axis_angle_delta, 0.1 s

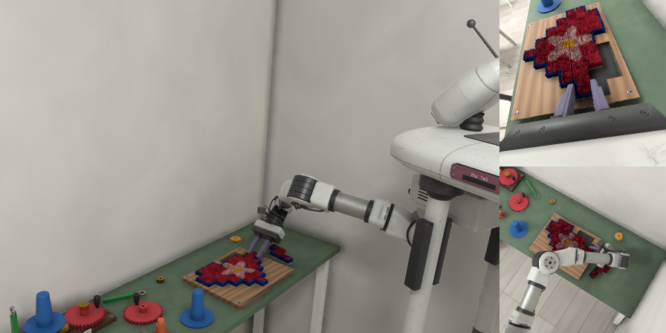R 757 232 31, -29 71 -64, 92 39 0, 29. Base. Camera -539 1036 814, 83 -48 -29, -49 -87 6

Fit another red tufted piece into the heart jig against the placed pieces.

position: 0.0 0.0 0.0; gripper: 4.4
base: 0.0 0.0 0.0
